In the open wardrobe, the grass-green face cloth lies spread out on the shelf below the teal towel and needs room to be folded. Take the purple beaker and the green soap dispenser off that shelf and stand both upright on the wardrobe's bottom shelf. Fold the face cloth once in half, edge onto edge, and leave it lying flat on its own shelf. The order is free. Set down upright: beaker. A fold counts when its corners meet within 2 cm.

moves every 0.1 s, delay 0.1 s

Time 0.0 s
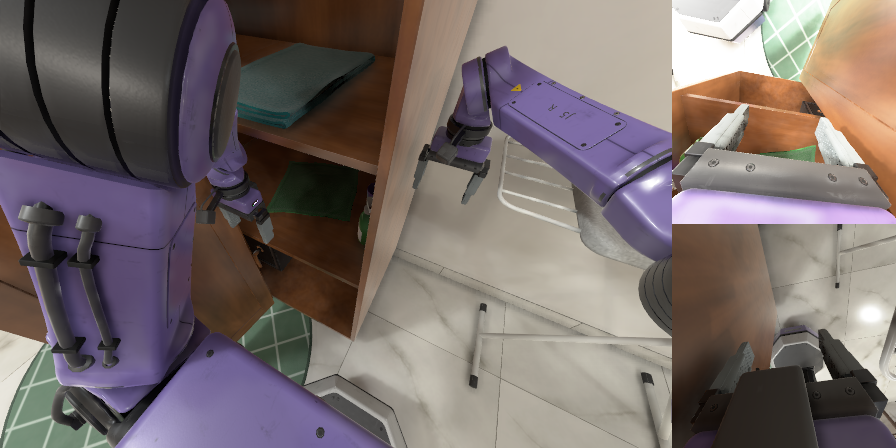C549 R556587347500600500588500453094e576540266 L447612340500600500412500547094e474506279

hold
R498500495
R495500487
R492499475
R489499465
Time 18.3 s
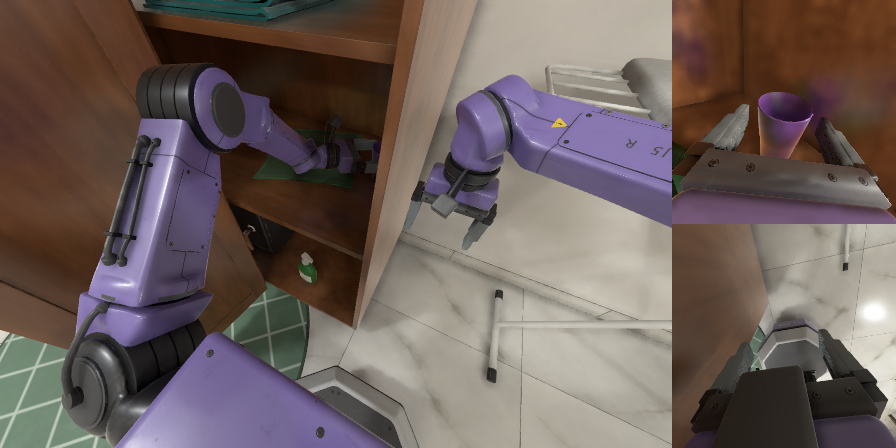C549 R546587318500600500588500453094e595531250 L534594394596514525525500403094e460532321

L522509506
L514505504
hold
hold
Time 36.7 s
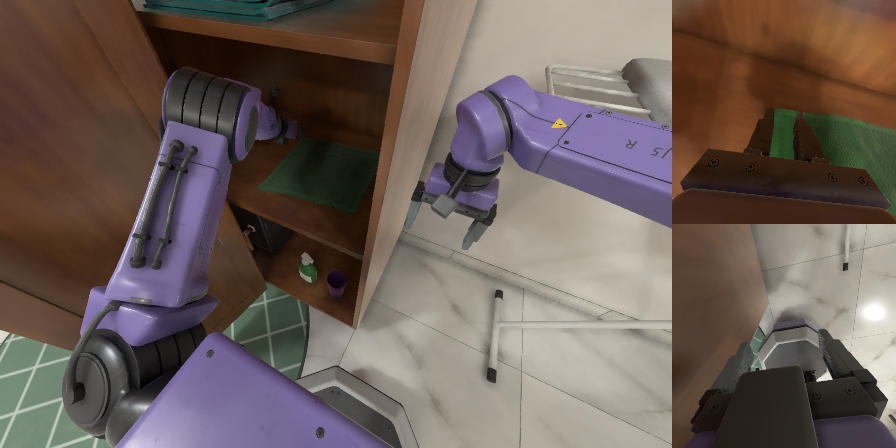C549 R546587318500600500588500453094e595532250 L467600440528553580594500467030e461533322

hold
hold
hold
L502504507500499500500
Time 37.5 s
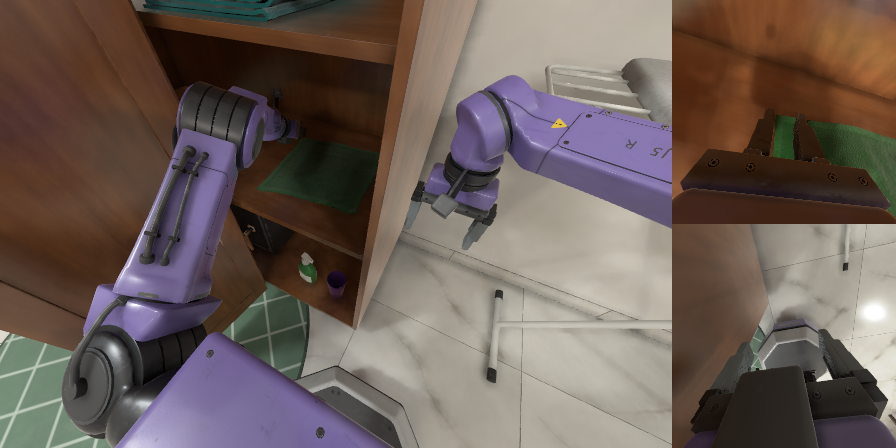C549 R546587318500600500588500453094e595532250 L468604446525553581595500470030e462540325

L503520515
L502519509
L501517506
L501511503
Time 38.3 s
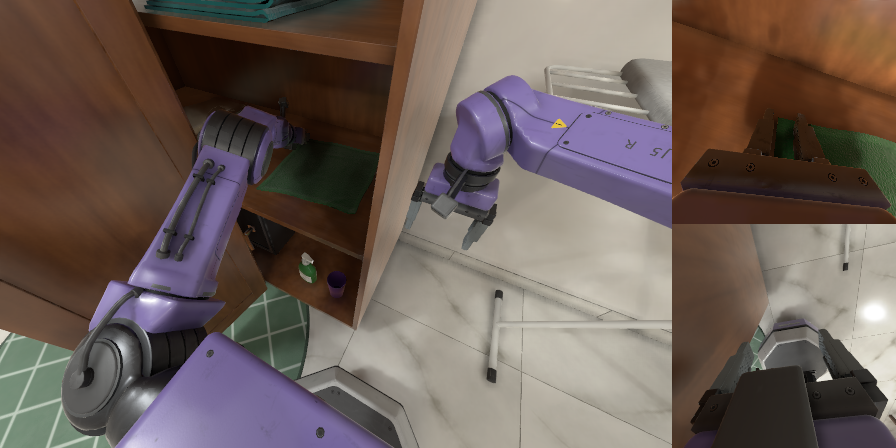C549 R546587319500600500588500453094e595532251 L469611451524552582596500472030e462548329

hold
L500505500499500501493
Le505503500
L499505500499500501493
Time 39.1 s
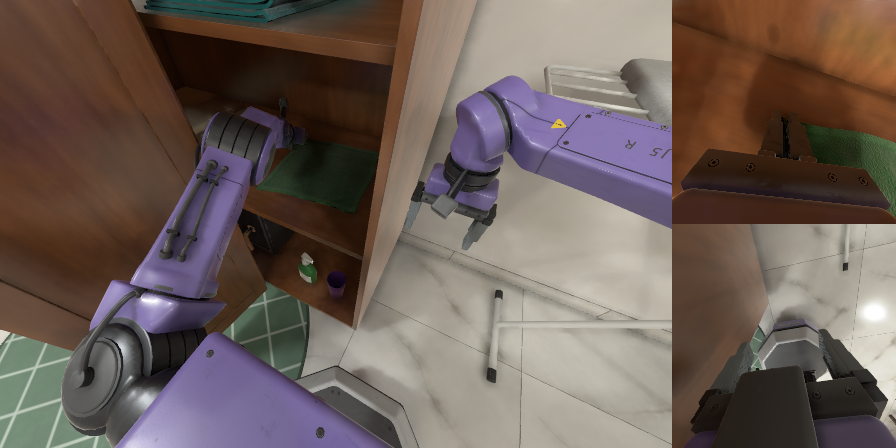C549 R546587319500600500588500453094e595532251 L469611451524552582596500472010e462548329

L498505500499499500500
L498505500499500500497
L498505500499500501500
L499505500
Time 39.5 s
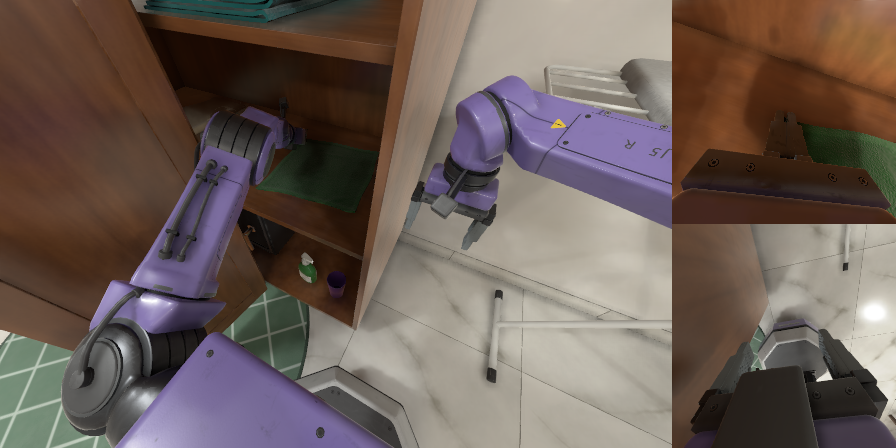C549 R546587319500600500588500453094e595532251 L469611451524552582596500472003e462548329

hold
hold
L499505500499500501504
hold
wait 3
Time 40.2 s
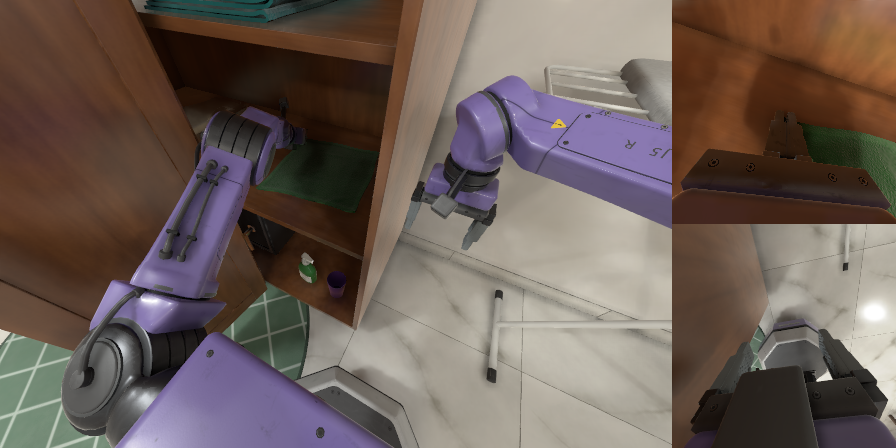C549 R546587319500600500588500453094e595532251 L469611451524552582596500472004e462548329

hold
L505498498
L511491496499501501500
L520481493499502502500
L526473490500503503500
L531469488500503503500
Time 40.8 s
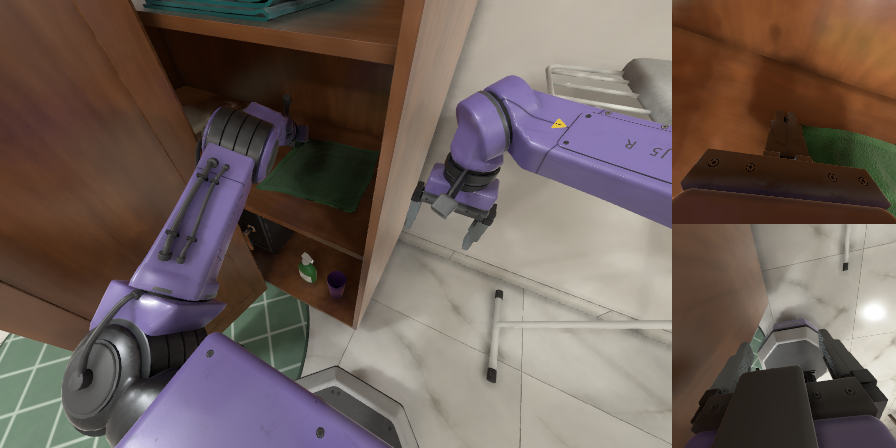C549 R546587318500600500588500453094e595532250 L474606448524553581596502471004e466544327

L533470488500503502500e522483484
L535472488500504502500e523486484
L536475487500504502500
L537476487500504502500
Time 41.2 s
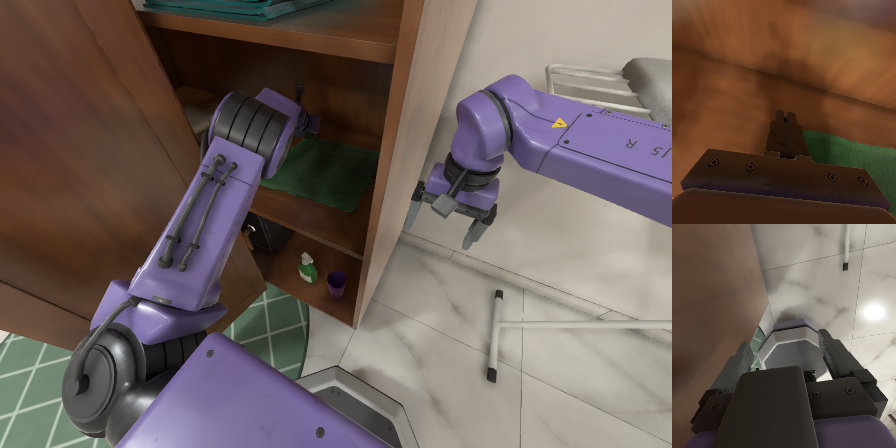C549 R546587318500600500588500453094e595532250 L485597445526554580594504467004e473539321

L536479487500503501500
L531483489500503501500
L524487492
L514492495
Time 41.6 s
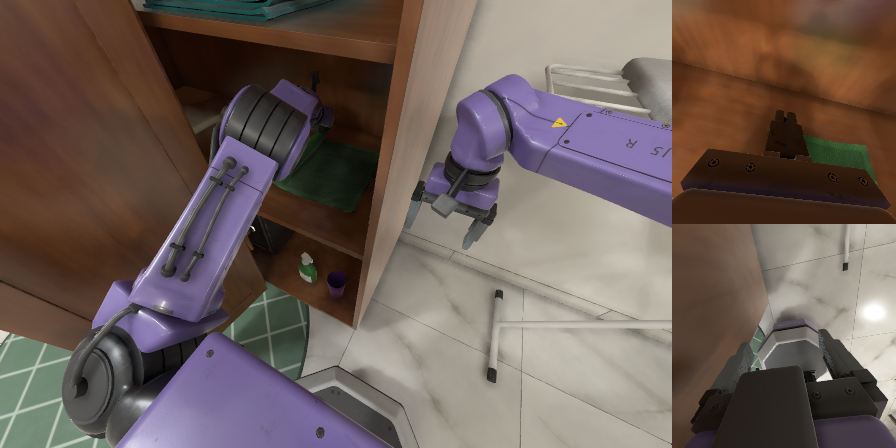C549 R546587318500600500588500453094e595532250 L496591441527554580593505464004e478536317

hold
L502499499
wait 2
L511500497500502500500
L522500494500503499500
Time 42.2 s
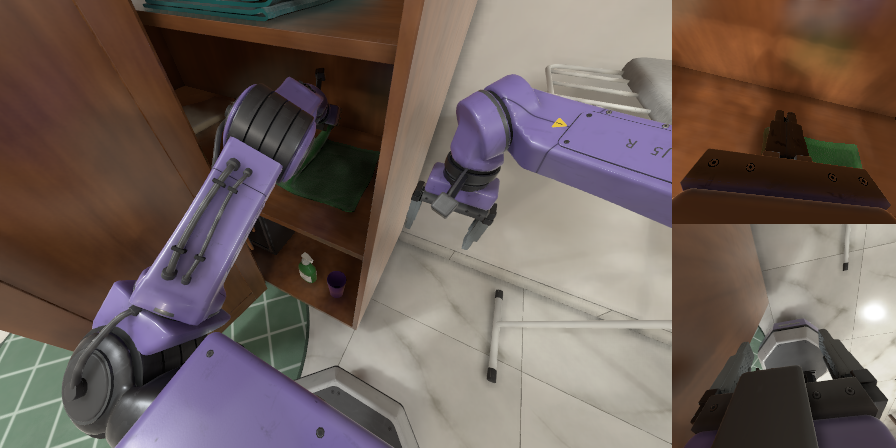C549 R546587318500600500588500453094e595532250 L497590440528554579593505464004e479536316

L535499490500505498500e511500493
L542499487500506497500e513501492
L547502485500507497500
L548507485500507497500
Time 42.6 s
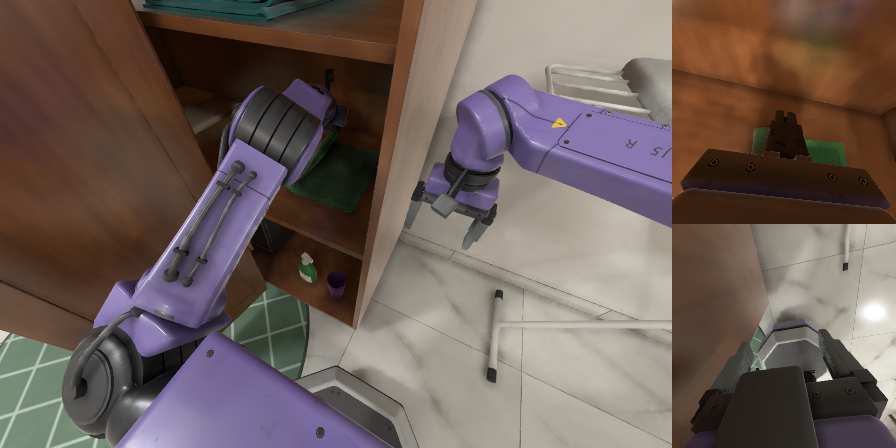C549 R546587318500600500588500453094e595532250 L508590437533553578591504459003e483536314

L547513485500507497500
L544518486499508497500
L540523487499508497500
L535525489499508498500
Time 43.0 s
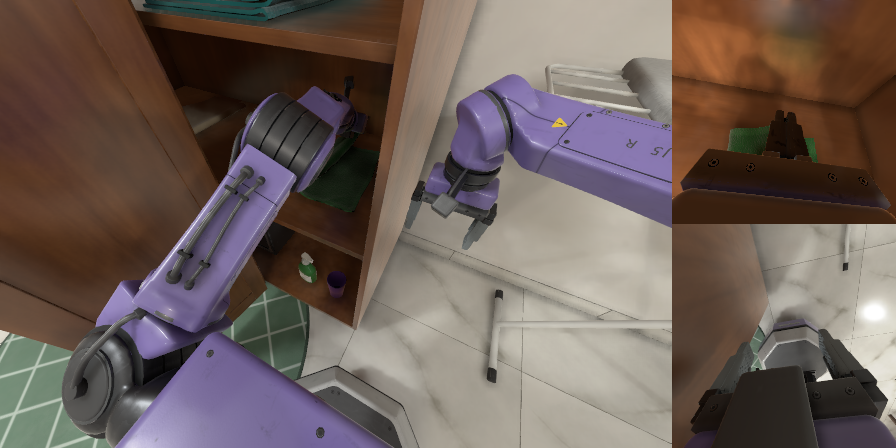C549 R546587318500600500588500453094e595532250 L523594432541553575588501452003e485538314

L528528490499508498500e503514506
L522528492498507498500
L517525494498507498500
L513522496499506498500
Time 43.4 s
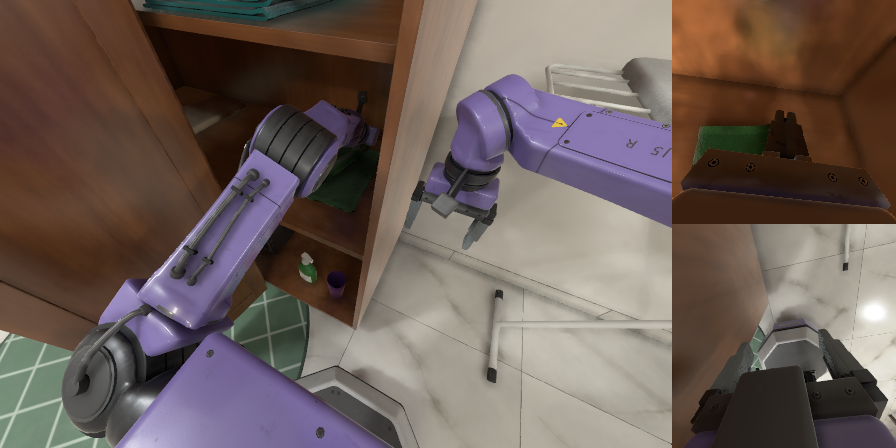C549 R546587318500600500588500453094e595532250 L532603429548553570583498445003e486543316

L508515498499504499500
hold
hold
hold
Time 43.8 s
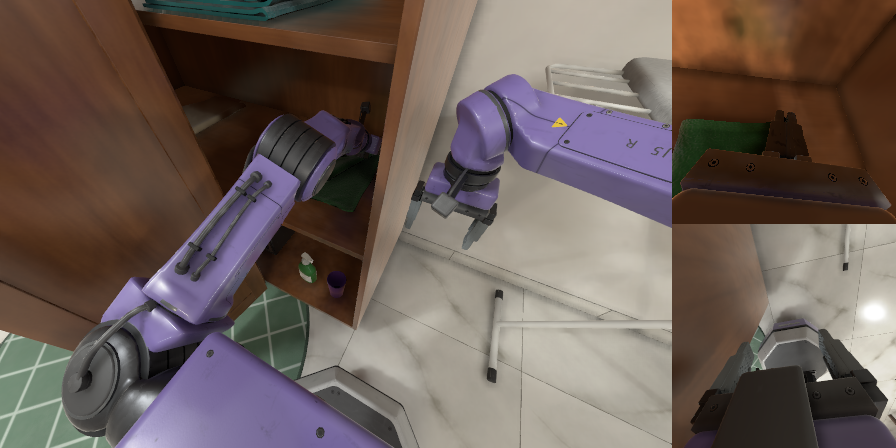C549 R546587318500600500588500453094e595532250 L535607428551553568581496441003e485545317

hold
L500500500500500500526
hold
hold
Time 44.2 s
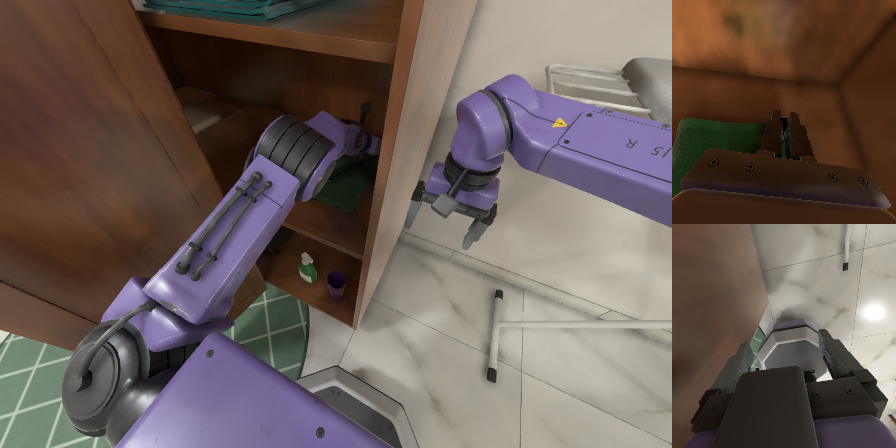C549 R546587318500600500588500453094e595532250 L535607428551553567581496441029e485545317

hold
L501496499
L502489499500501500500
L504480498500502500500
L505474498500503500500
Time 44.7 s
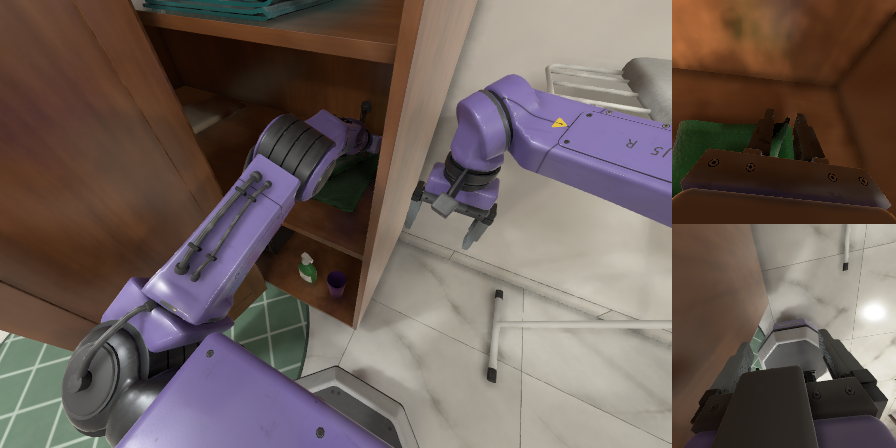C549 R546587318500600500588500453094e595532250 L536605428552553567580496441029e485544317

L506473497500503500500
L505476498500503499500
L504484498
L502490500
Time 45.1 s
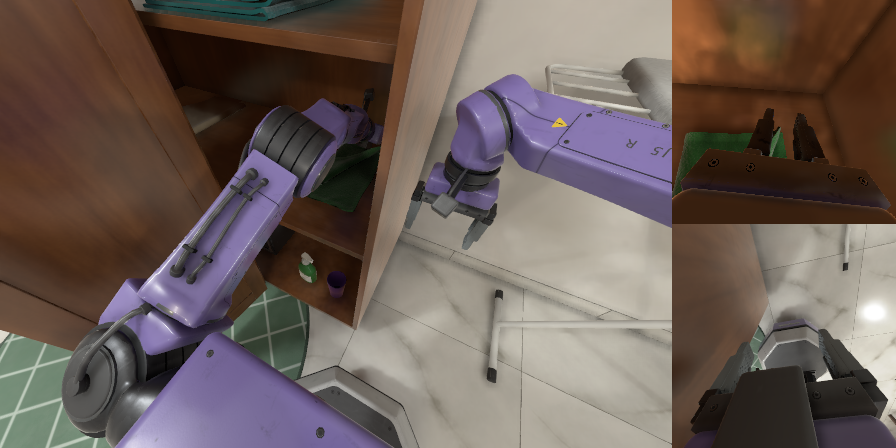C549 R546587318500600500588500453094e595532250 L537598427554553566579496438029e485541315

hold
L500499500
hold
hold
L490501497499501497500
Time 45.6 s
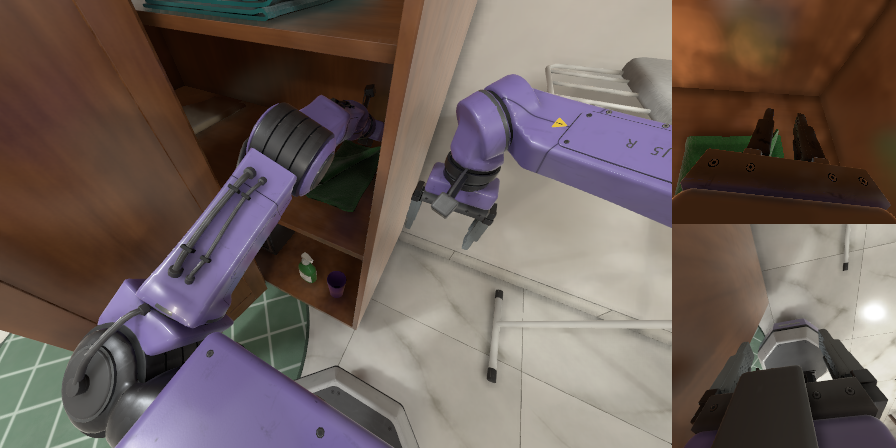C549 R546587318500600500588500453094e595532250 L537596427555553565578496438029e485540315

L479501494497503494500e482486504
L462502489496505489500e467477507
L450501484495506486500e455474508
L441499477496506485500e447470505
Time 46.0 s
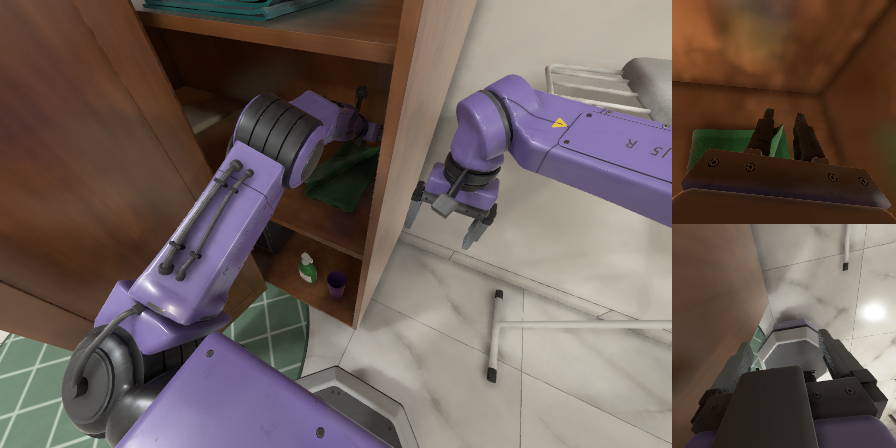C549 R546587318500600500588500453094e595532250 L530597425560550562576488436029e477535317

L438496471497505487500e447468498
L438492465497504494500e455464488
L438490462496502501500e466463478
L437494460495500509500e479464471
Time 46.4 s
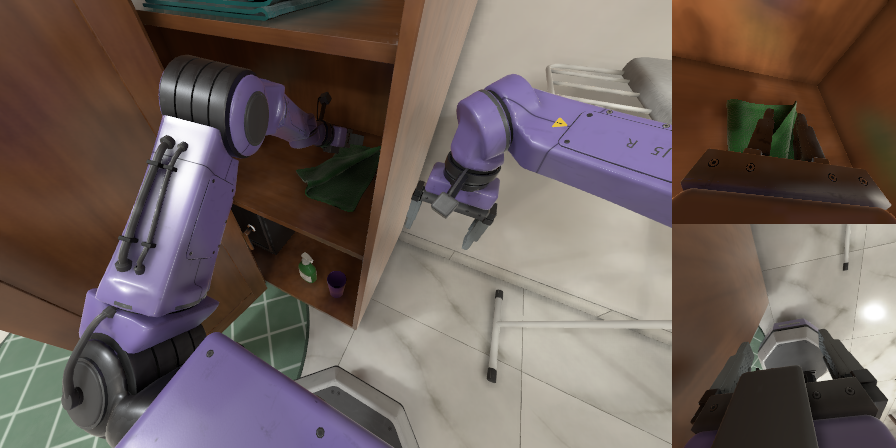C550 R546587318500600500588500453094e595532250 L511595416569544557570477433029e462523314

L435500459494498515500e491467467
L433508459494497519500e502472466
L433512460493496522500e510477468
L436514462493496522500e516483471
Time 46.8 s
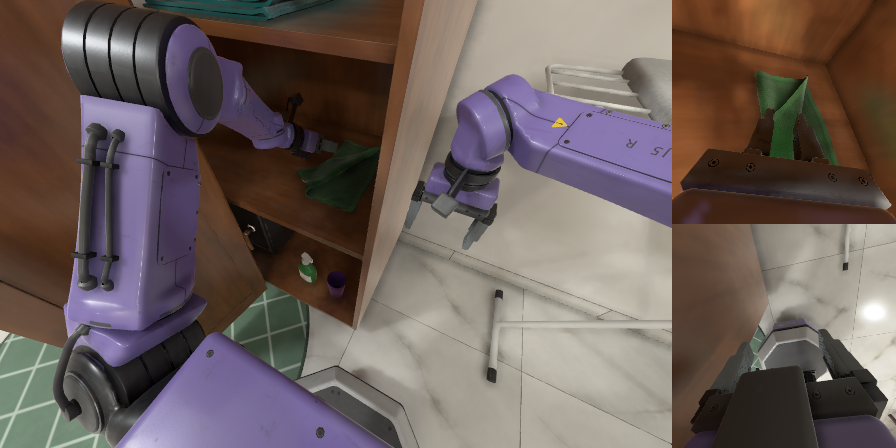C549 R546587318500600500588500453094e595532250 L490595403560557555574484435029e460514304

L442514466493496522500e518488475
L454511472495497518500e517493481
L466509480496498513500e513496487
L480505488497499508500
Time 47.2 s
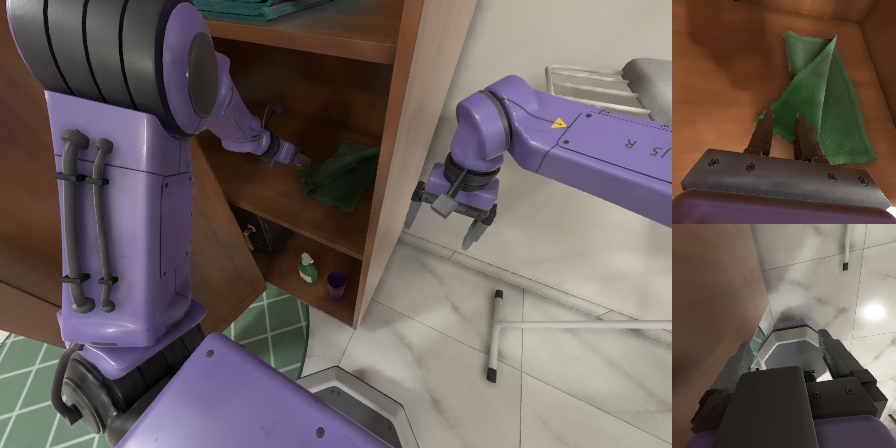C549 R546587318500600500588500453094e595532250 L473600393544572553579497439029e465510297

hold
hold
hold
hold
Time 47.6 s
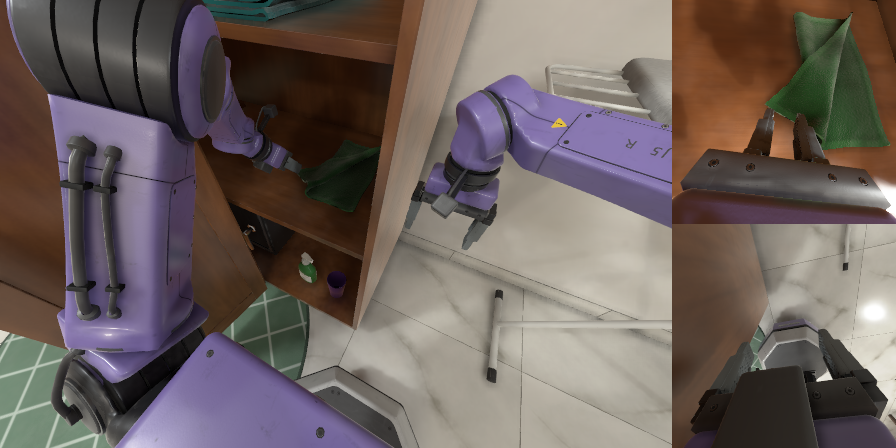C549 R546587318500600500588500453094e595532250 L469601391540575552579500439029e466510296

L501504509500499500500
L503509518
L504514527501499499500
L505517529
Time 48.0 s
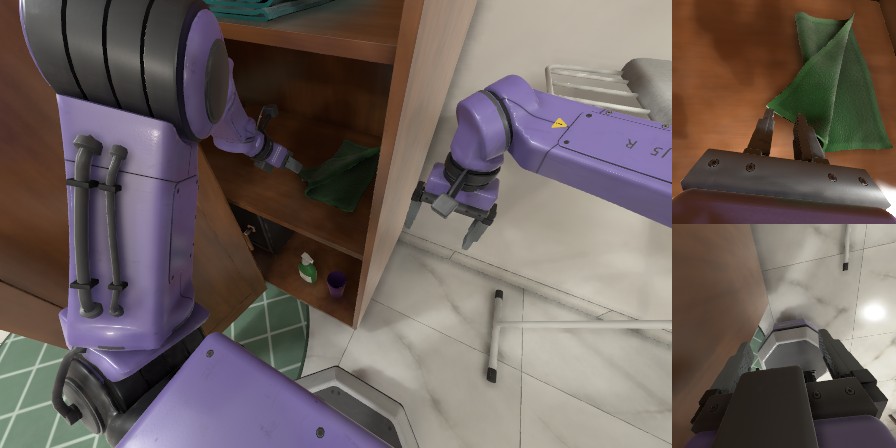C549 R546587318500600500588500453094e595532250 L469602394540575552580500440029e466513300

L504519526501499499500
L504521520501499500500e501517521
L503521513
L502519508
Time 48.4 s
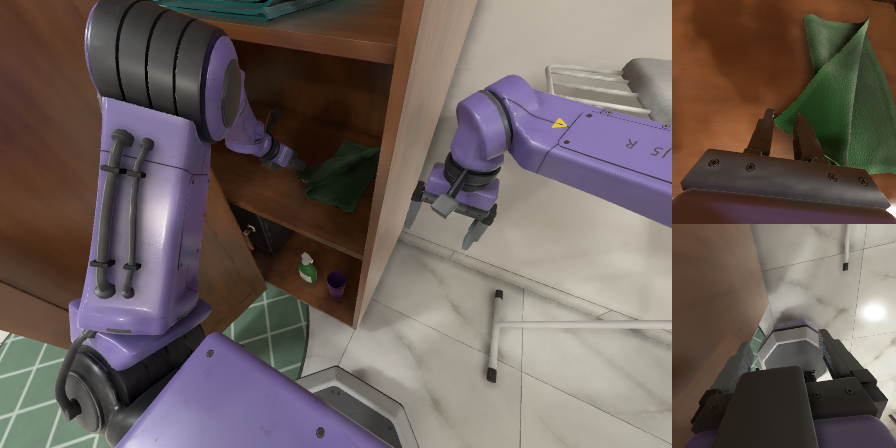C549 R546587318500600500588500453094e595532250 L471608402540575553580500440029e465518307

L501513504
hold
L500505500
hold
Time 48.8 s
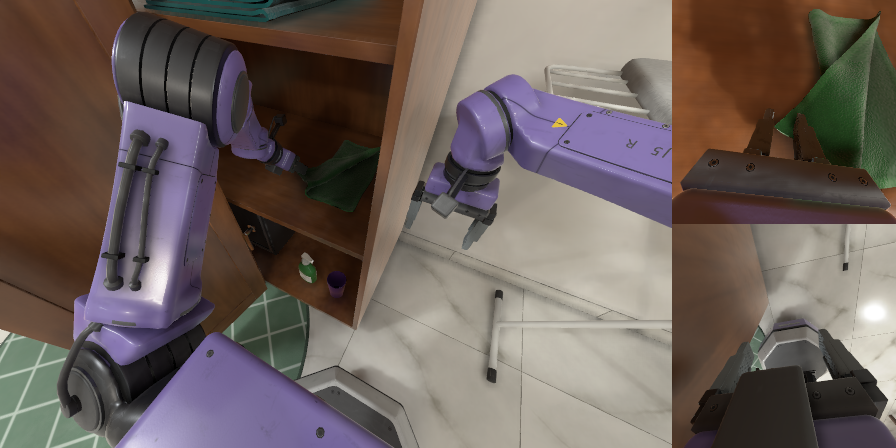C549 R546587319500600500588500453094e595532251 L471611404540574554580500441030e464519310

hold
hold
L500505500499500501493
hold
L500505500499500501493
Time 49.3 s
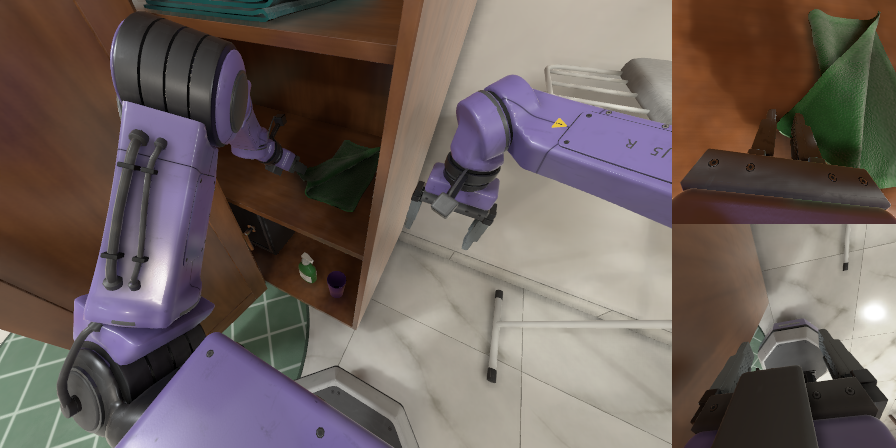C549 R546587319500600500588500453094e595532251 L471611404540574554580500441023e464519310

hold
L499505500500500501493
hold
L499505501500500501496
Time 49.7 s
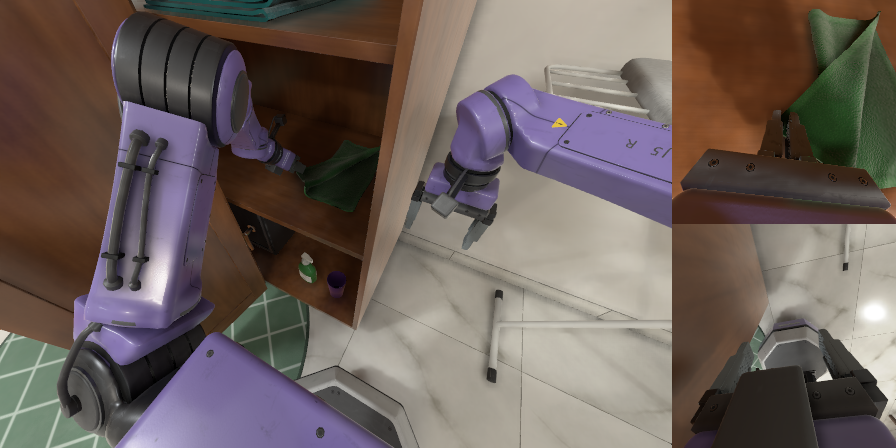C549 R546587319500600500588500453094e595532251 L471611404540574554580500441011e464519309

hold
L500505500499500500497
hold
L500505500
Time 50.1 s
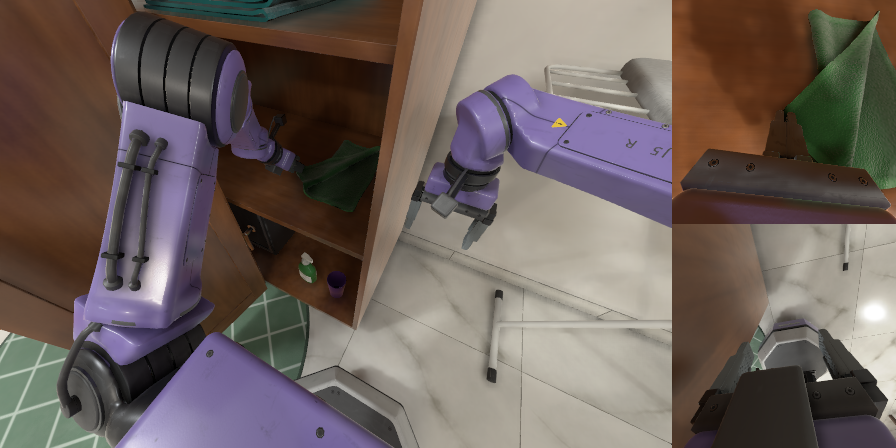C549 R546587319500600500588500453094e595532251 L471611404540574554580500441003e464519310

hold
hold
L500505500499500501504
hold
hold
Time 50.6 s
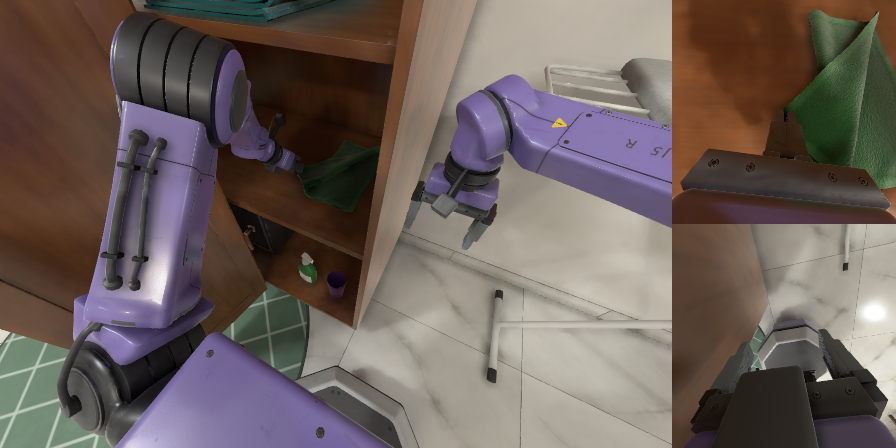C549 R546587319500600500588500453094e595532250 L471611404540574554580500441004e464519310

hold
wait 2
L504496495500502500500
L508486490501504500500
L515475483501506500500e506484478
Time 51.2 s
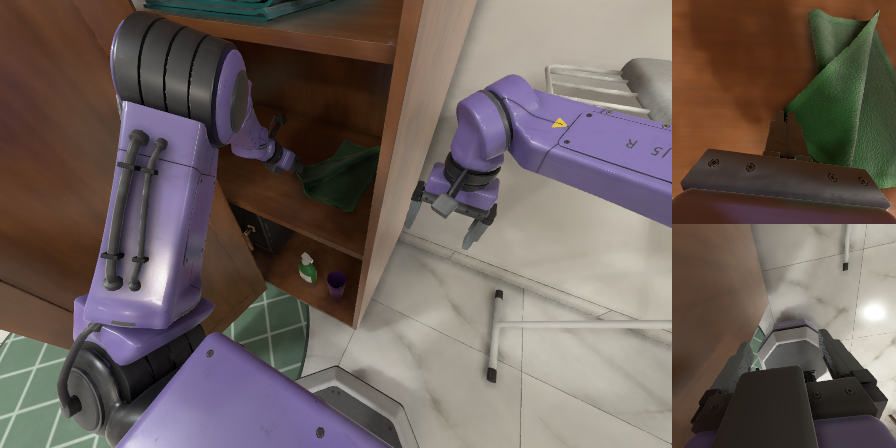C550 R546587318500600500588500453094e595532250 L472610402540574553580500440004e465518308

L519466478501507500500e509481472
L523466473500508500500e511481468
L526470469500508500500e510482467
L529475467500508499500e509484467
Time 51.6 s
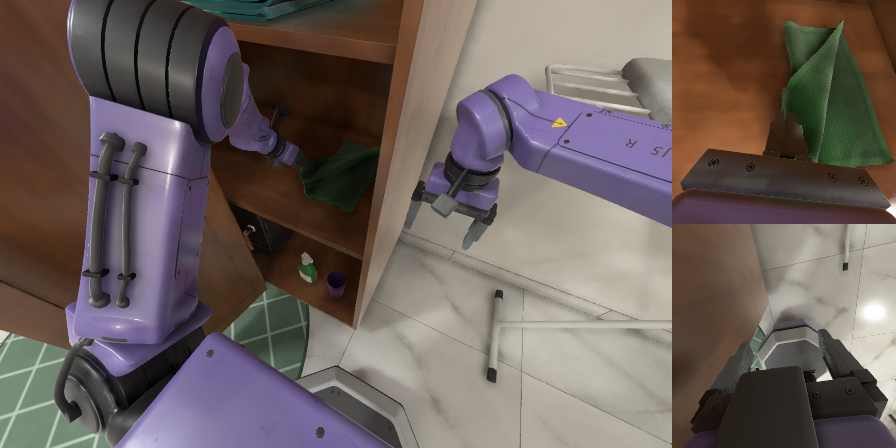C549 R546587318500600500588500453094e595532250 L479600395544574551575501433004e468512298

L531480465499508499500
L532485464499508499500
L534489464498508499500
L535493464498508499500e510492472
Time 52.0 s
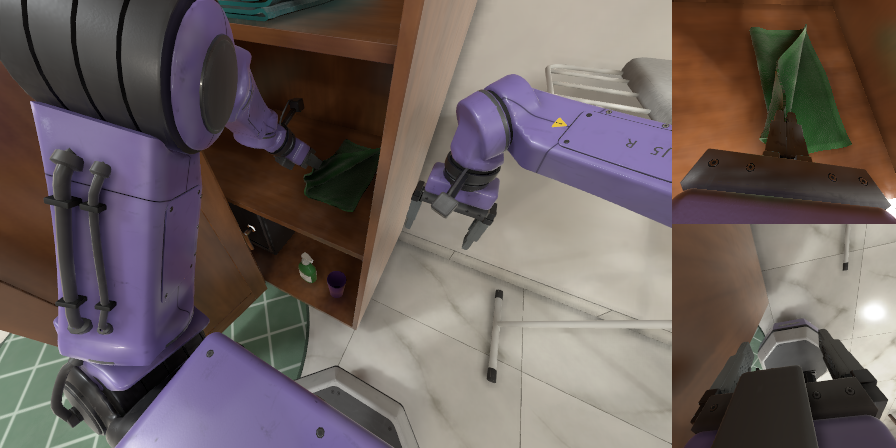C549 R546587318500600500588500453094e595532250 L489594383549574546569500427004e470508288

L536497464498508499500e511495474
L536503464498508499500e506495479
L535509465498509499500e495494486
L533516467497509499500e492495495
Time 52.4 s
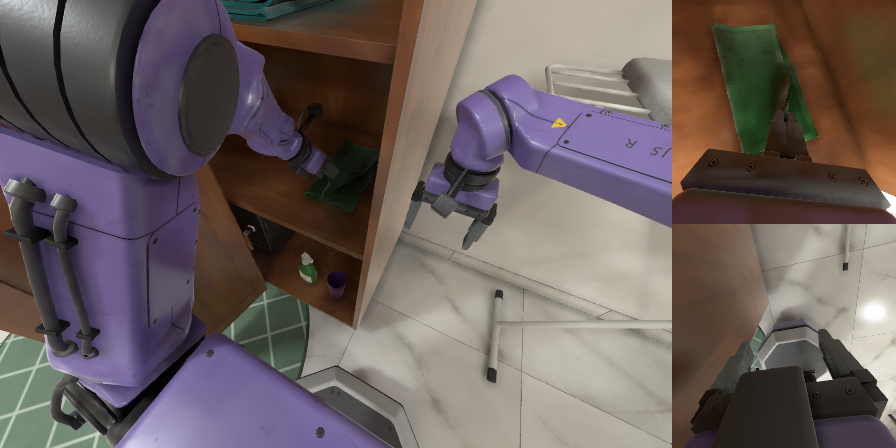C549 R546587318500600500588500453094e595532250 L500594372553574541562498422004e472506280

L531522471497510499500e494499503
L525526476497510500500e499503510
L520528482498510500500e501505515
L513527487498509500500e501506518
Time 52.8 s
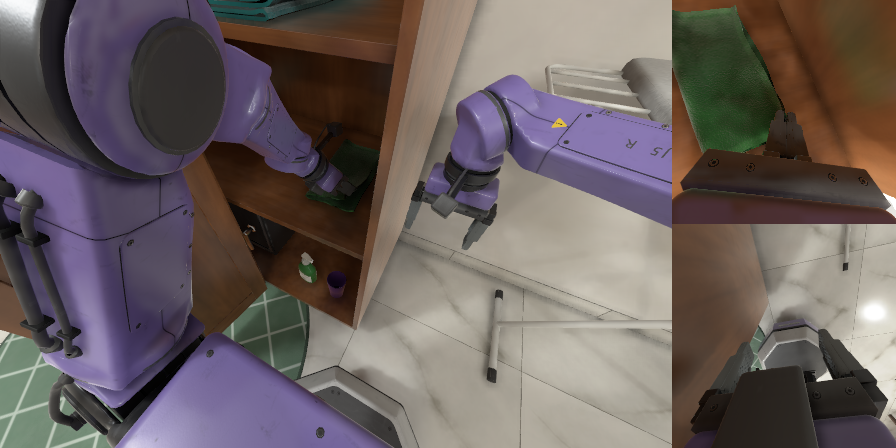C549 R546587318500600500588500453094e595532250 L509602363558575532553495416003e471506282

L509524491498508500500
L505516495499505500500
hold
hold
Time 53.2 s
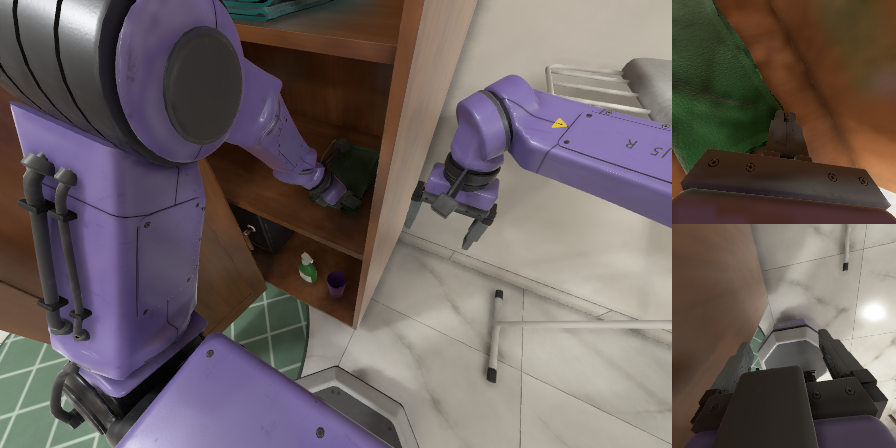C549 R546587318500600500588500453094e595532250 L512608361560575527548494412003e472508286

hold
hold
L500500500500500500526
hold
hold
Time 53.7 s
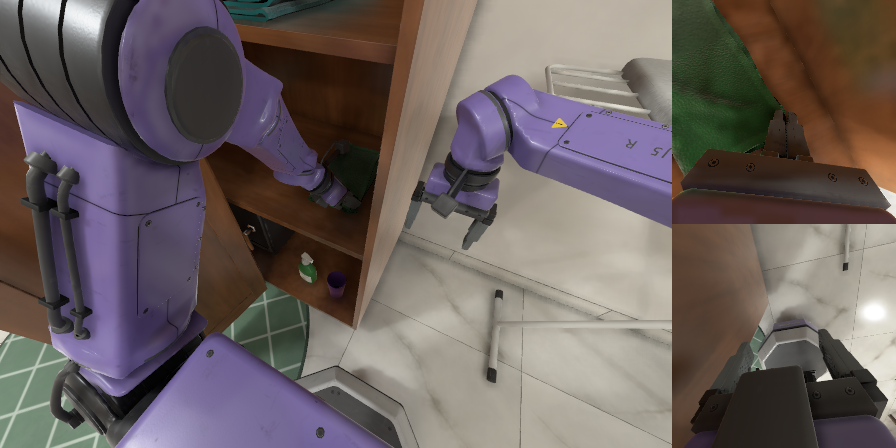C549 R546587318500600500588500453094e595532250 L512608361560575527548494412030e472508287

hold
L500496500
L502489499500501500500
L504481499500501501500
L506474498501502502500
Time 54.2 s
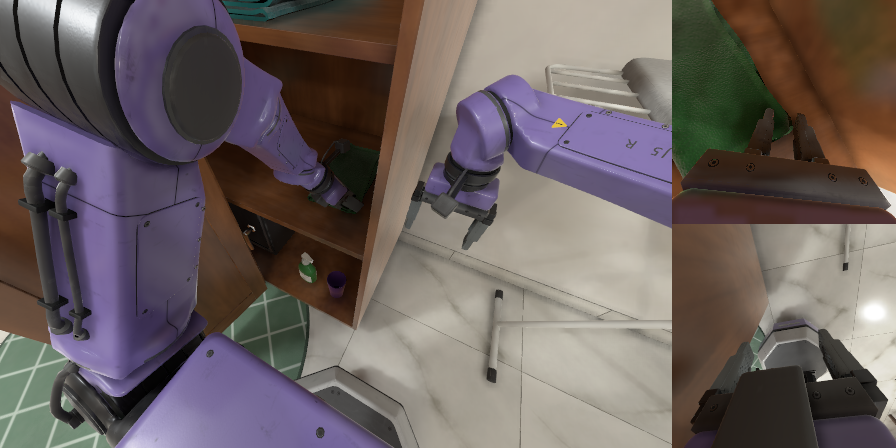C549 R546587318500600500588500453094e595532250 L512607361560575527547494412029e471507285

L506474498
L505477498501502501500
L503484499
L501491499
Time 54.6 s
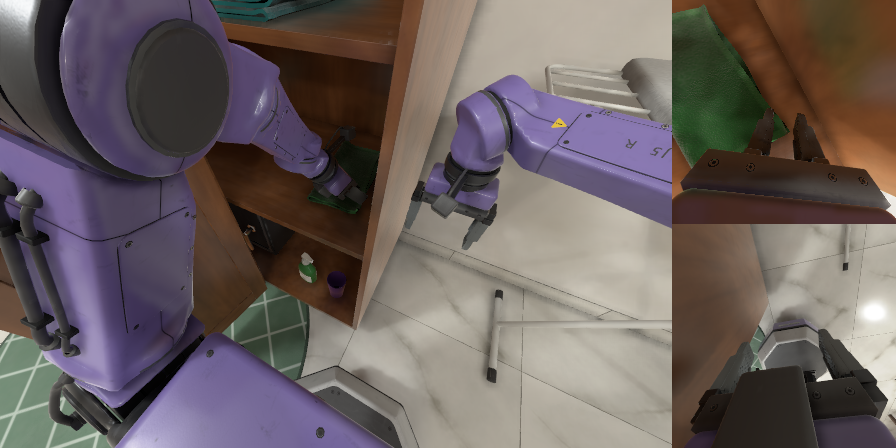C549 R546587318500600500588500453094e595532250 L514599360559576527546496411029e471505279

hold
hold
L500500500
hold
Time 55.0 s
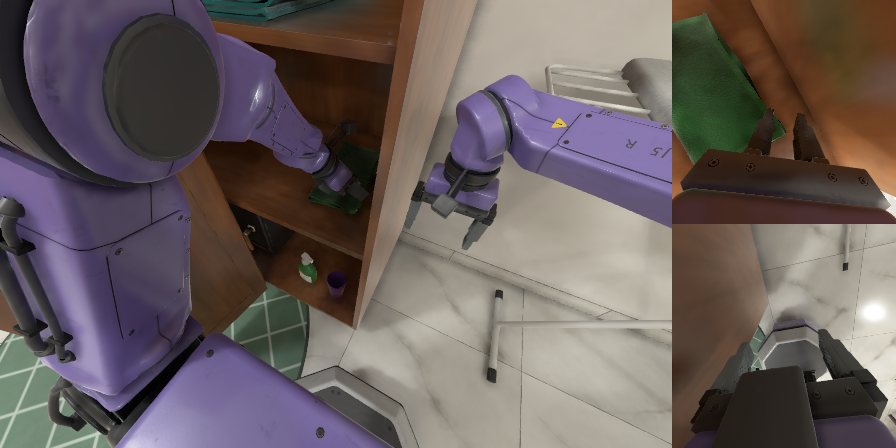C549 R546587318500600500588500453094e595532250 L514597360559576526545496411029e471505279

L499500501500500501540
L489501503499500501540
L476501507499499501540
L457500512498498502529
L443498516498497503500
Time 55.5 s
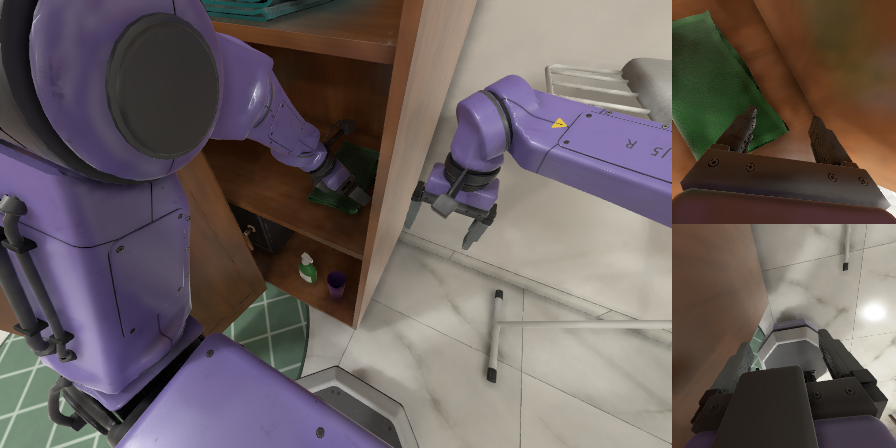C549 R546587318500600500588500453094e595532250 L510597361558577526546496411088e469505280

L434495515497496504500e483497509
L434492513497495504500e485498505
L445491508497495504500
L460492505
